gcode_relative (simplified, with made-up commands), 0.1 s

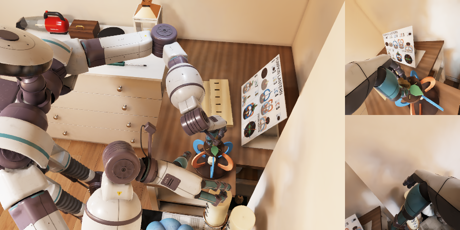R 635 -257 526, 53 53 -66, 69 -72 -2, 119, tips 21 -14 152, 30 130 154, 6 130 155. L 706 61 212, 0 0 -100, -65 -76 0, 20, tips 21 -36 153, 34 -82 155, 9 -70 155. Base. Camera 574 -627 1253, -4 62 -79, 100 3 -3

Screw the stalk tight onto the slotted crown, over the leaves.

T2 G91 G1 X0.1 Y-0.1 Z-2.0 A0.1 B0.0 C-4.0 S0.8
T2 M100 (thumb) 1.0 -4.8 -1.0
T2 M100 (index) -1.0 2.0 0.0
T2 M100 (middle) 0.0 2.2 -0.8
